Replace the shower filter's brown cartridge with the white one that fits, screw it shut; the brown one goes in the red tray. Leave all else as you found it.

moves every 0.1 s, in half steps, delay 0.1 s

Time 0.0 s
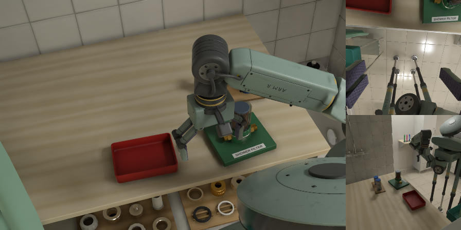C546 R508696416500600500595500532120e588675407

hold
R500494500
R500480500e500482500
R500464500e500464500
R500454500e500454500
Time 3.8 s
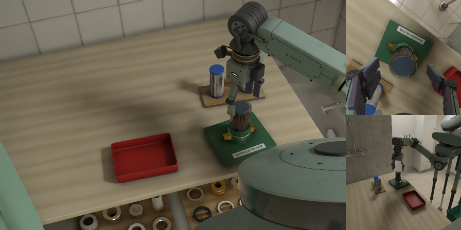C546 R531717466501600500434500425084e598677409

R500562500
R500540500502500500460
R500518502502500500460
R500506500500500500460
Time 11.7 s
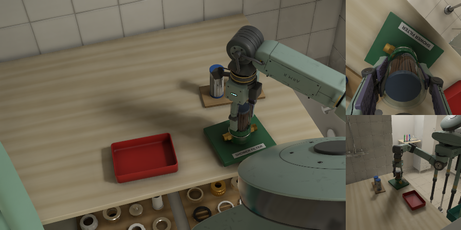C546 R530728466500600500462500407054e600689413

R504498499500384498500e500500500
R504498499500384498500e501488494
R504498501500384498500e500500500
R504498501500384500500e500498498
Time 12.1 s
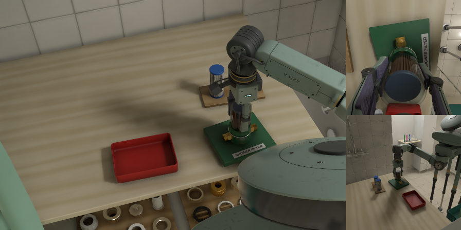C546 R530728466500600500544500410054e600689413

R502498500502386500500e500500498
R502496500502386500500e501492496
R502496500502382500500e500496498
R502496500502386500500e502504500
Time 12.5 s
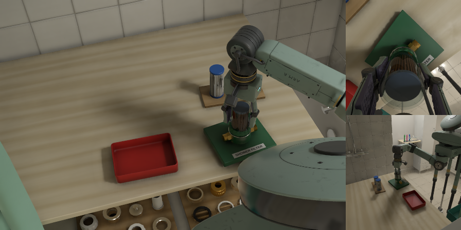C546 R530728466500600500596500472054e600688413

R502496500502384500500e500500500
R502496500500386500500
R500496500500394500500e501520508
R500496500500430500500
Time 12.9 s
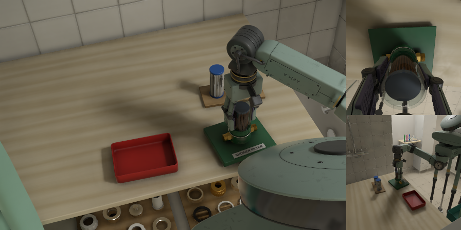C546 R530728466500600500586500550054e600691414

hold
R500496500500494500500
hold
hold
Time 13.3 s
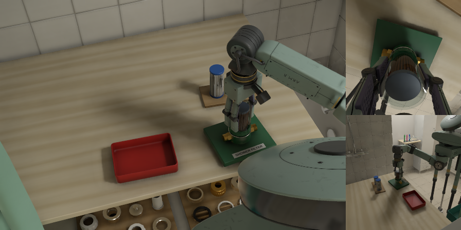C546 R530728466500600500579500561054e600692415

R500498500500506500511
R500500500500520500500
R500500500500556500500
R500502500500590500500
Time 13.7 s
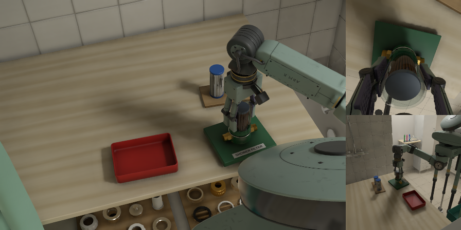C546 R530728466500600500589500545066e600690414

R500500500500608500500
R500500500500614500500
R500500500500614500500e498456477
R500500500500614500500
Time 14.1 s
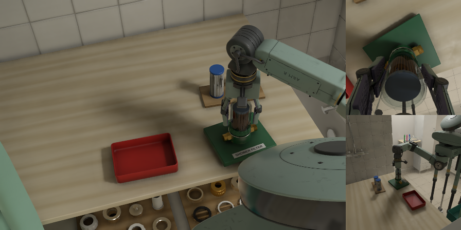C546 R530728466500600500595500468065e600683411

R500500500500614500500e500484490
R500500500502614500500e503500496
R500500500502614500500e504506501
R500500500500612500500e500496498
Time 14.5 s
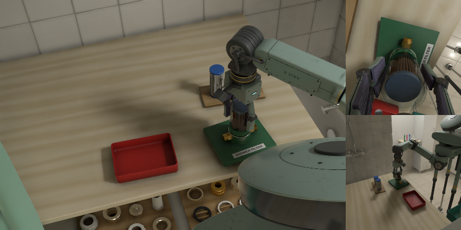C546 R530728466500600501540500408065e599680409

R500500500500612502500e500502500
R500500500500614502500e500498498
R500500500500616500500e500502502
R500500500500614500500e501506504
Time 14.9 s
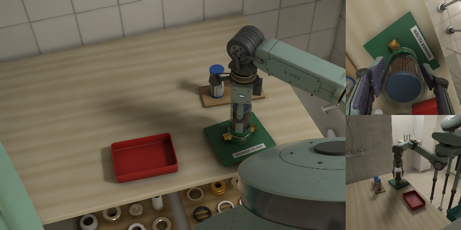C546 R530728466500600500460500408065e599680409

R500500500500614500500e502506502
R500500500500614500500e500502502
R500500500500612500500e498498500
R500500500500612500500e500502500
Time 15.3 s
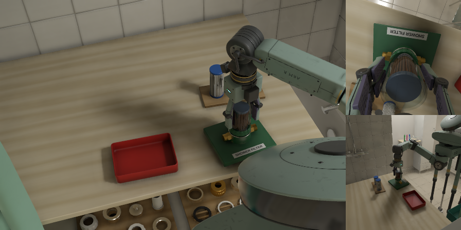C546 R530728466500600500406500467065e599681410

R500500500500614500500e500500500
R500500500500614500500e500500500
R500500500500612500500e500496498
R500500500500612500500e500502502
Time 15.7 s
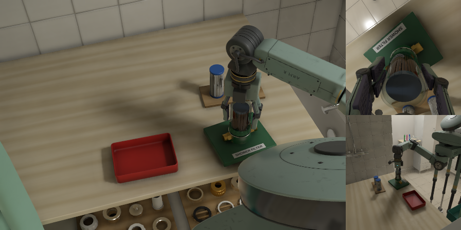C546 R530728466500600500412500547065e599680409

R500500500500614500500e500498500
R500500500500616500500e500502500
R500500500500616500500e500498498
R500500500500608500460
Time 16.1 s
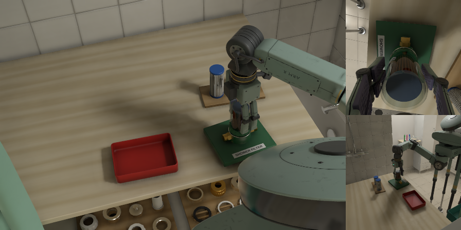C546 R530728466500600500475500597065e599680409

R500500500500570500460
R500498500500524500460
R500500500500466502460
R500500498500420500490
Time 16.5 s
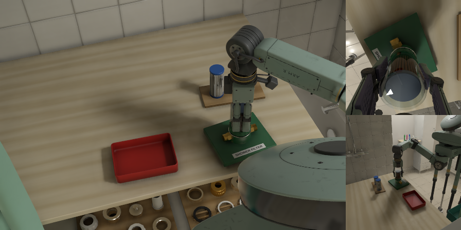C546 R530728466500600500496500600055e599679409

R500500498500398500490
R500500498500390500490
R500500498500390500500e502542521
R500500498500392500500
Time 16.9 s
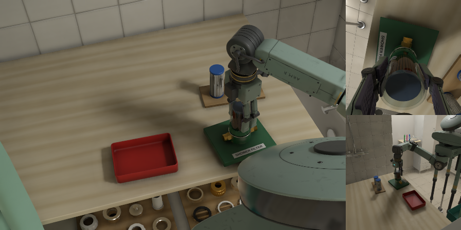C546 R530728466500600500429500571054e600686412

R500498498500390500500e501516506
R500498498500390500500
R502498498500392500500e500498498
R502498498500392500500e501492496
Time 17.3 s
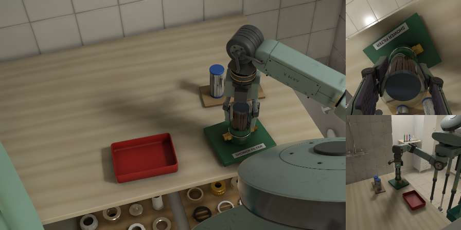C546 R530728466500600500400500499054e600689413

R502498498500394500500e502500498
R502498498500392500500e500496498
R502498498500390500500
R502498498500390500500e500496498
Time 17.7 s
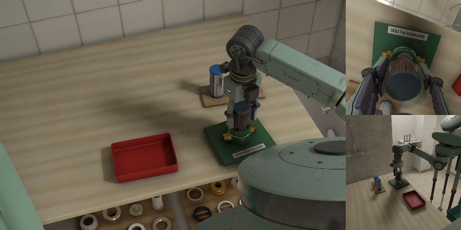C546 R530728466500600500428500430054e600689413

R502498498500390500500
R502498498500392500500e501494496
R502498498500392500500e501494496
R502498498500394500500e500502500
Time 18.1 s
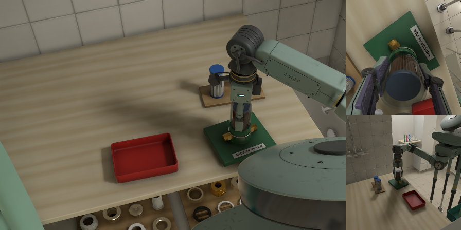C546 R530728466500600500499500400054e600688413

R502498500500392500500e500498498
R502498500500392500500
R502498500502392500500e500496498
R502498500502392500500e502500498
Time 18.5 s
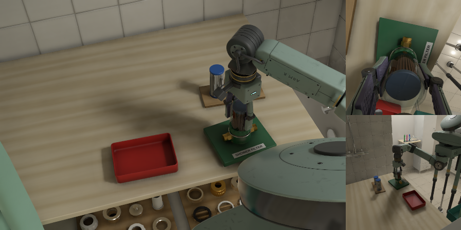C546 R530728466500600500570500428054e600689413

R502496500502394500500e501494496
R502496500502394500500e500498498
R502496500502394500500e502504500
R500496500500394500500e500498500
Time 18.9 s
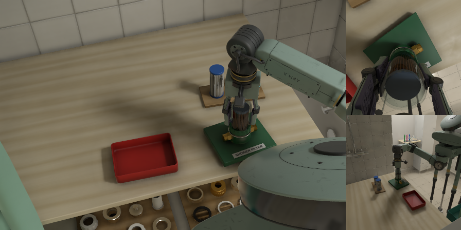C546 R530728466500600500600500498054e600689413

R500496500500392500500e500504502
R500496500500402502500
R500496500500436502500
hold
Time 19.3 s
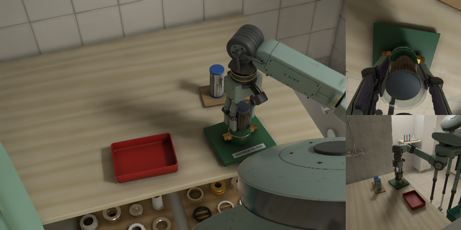C546 R530728466500600500581500559054e600691414

hold
hold
R500498500500506500511
R500500500500518500500
R500500500500554502500
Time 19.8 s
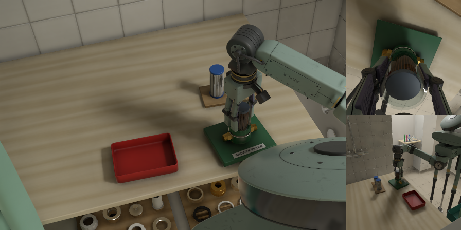C546 R530728466500600500581500558056e600691414

R500502500500590502500
R500500500500612500500e500458480
R500500498500614500500
R500500500500616500500
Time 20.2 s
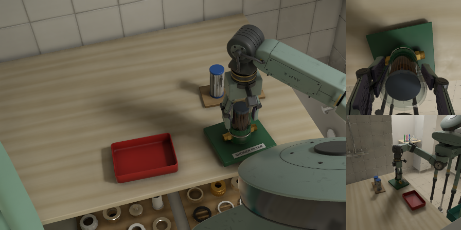C546 R530728466500600500600500497066e600684411

R500500500500614500500e498478489
R502500500500614500500e499488494
R502500498500616502500e500498498
R500500500500616500500e500498498
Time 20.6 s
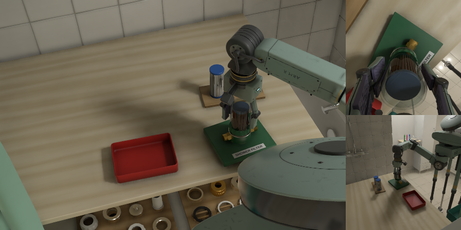C546 R530728466500600500565500424066e600680409

R500500500500614500500e500500500
R500500500500614500500e500500500
R500500500500614500500e502508502
R500500500500614500500e500500500
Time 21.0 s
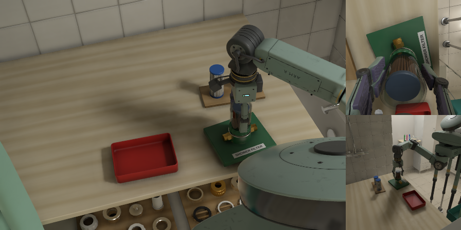C546 R530728466500600500488500401066e599681409

R500500500500614500500e500502502
R500500500500612500500e498494498
R500500500500612500500e500502502
R500500500500612500500e498496500
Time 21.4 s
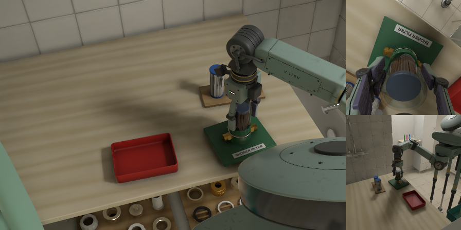C546 R530728466500600500419500442066e599680409

R500500500500614500500e500502502
R500500500500616500500e498494498
R500500500500616500500e500504502
R500500500500614500500e498494498
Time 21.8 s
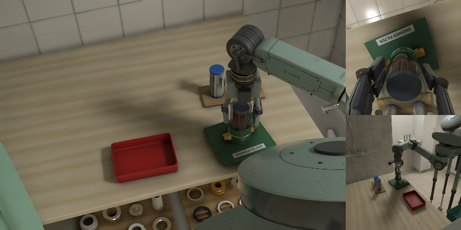C546 R530728466500600500402500521066e599680409

R500500500500614500500e502504502
R500498500500612500500e500502502
R500500500500612500500e502508502
R500500500500616500500
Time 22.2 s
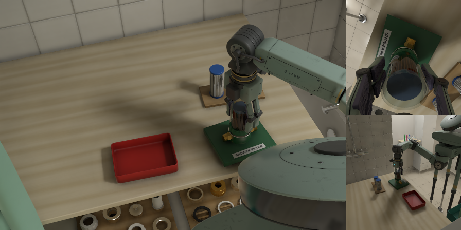C546 R530728466500600500449500586066e599680409

R500500500500606500460e497484493
R500500500500572500460
R500500500500526500460
R500500500500466500460e502520511
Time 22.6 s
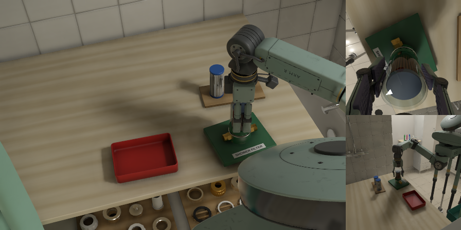C546 R530728466500600500510500600059e599678408

R498500500500418500460
R498498500500396500490
R500498498500390500490
R500498498500388500490
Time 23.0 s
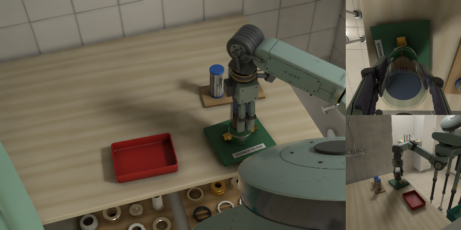C546 R530728466500600500456500590055e600685412

R500498498500388500500e500522510
R500498498500392500500e499508504
R500498498500392500500e502506502
R501498496500388500500e500496498
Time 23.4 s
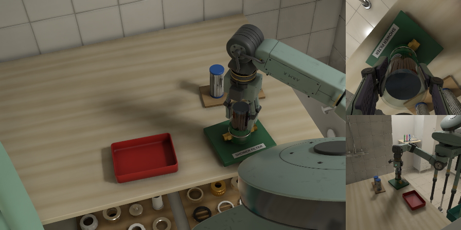C546 R530728466500600500405500532055e600688413

R501498496500388500500
R501498496500390500500e501496496
R503498496500392500500
R503498496500390500500e500496498
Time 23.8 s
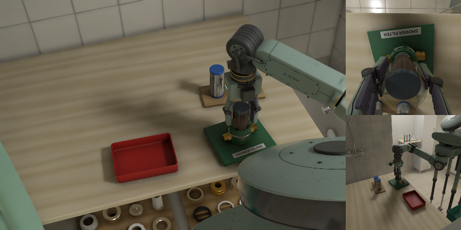C546 R530728466500600501411500455055e600689413

R503498496498390500500e500494498
R502498498500392498500e500500500
R502498498500392498500e500496498
R502498498500392498500
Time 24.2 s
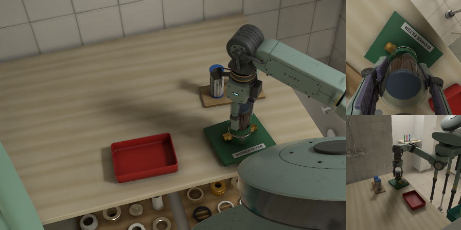C546 R530728466500600500469500405055e600688413

R504498499500392498500e501494496
R504498499500388498500e500498498
R504496499500392498500e501494496
R504496501500392500500e500498498
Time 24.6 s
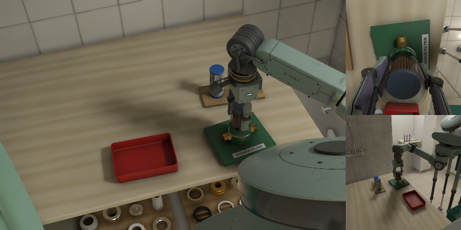C546 R530727466500600500545500411055e600689413

R502496500502392500500e500502500
R502496500502394500500e500496498
R502496500502390500500
R502496500502390500500e501494496
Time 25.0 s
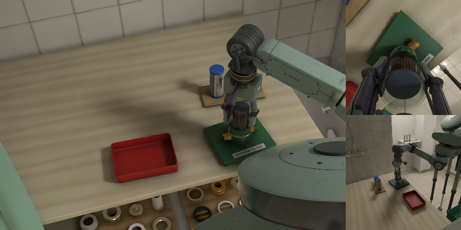C546 R530727466500600500595500468055e600689414

R502496500502390500500e500498498
R502496500502394500500
R502496500500398500500
R500498500500434500500
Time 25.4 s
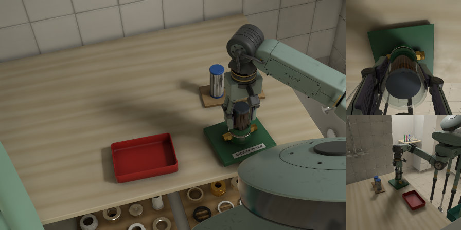C546 R530727466500600500590500544055e600692415

hold
R500500500
hold
R500498500
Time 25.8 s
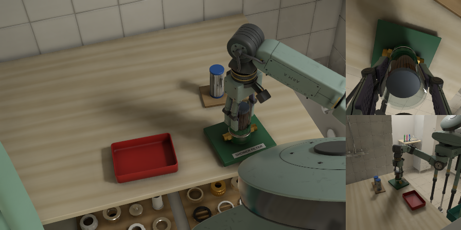C546 R530727466500600500579500561055e600693415

R500486500
R500468500
R500440500
R498416500
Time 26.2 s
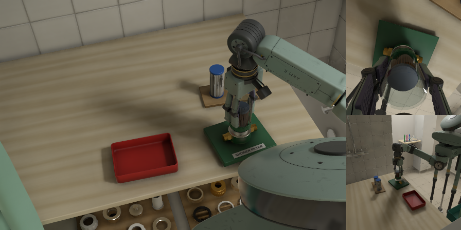C546 R530721466500600500580500561055e599690415

R500406500e476446498
R500416500e479450494
R500448500
R500482500
